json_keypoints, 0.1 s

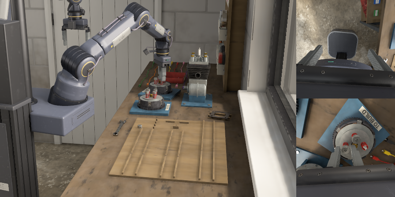R 595 -389 98, 0 0 -100, 74 67 0, 25. L 377 -20 291, 0 0 -100, 0 -100 0, 110. Base. Camera -1390 -1011 668, 90 31 -31, 33 -94 0
{"right": {"points": [595.0, -389.4, 217.8, 578.8, -404.2, 97.8, 611.8, -374.2, 97.9]}, "left": {"points": [377.5, -20.3, 411.1, 377.2, -85.1, 291.0, 377.2, 44.9, 291.2]}, "base": [0.0, 0.0, 0.000]}

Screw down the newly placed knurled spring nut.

{"right": {"points": [594.6, -389.0, 217.6, 583.1, -407.7, 97.6, 606.3, -369.6, 97.7]}, "left": {"points": [377.3, -20.3, 411.1, 377.2, -85.2, 291.1, 377.2, 44.8, 291.2]}, "base": [0.0, -0.1, 0.000]}
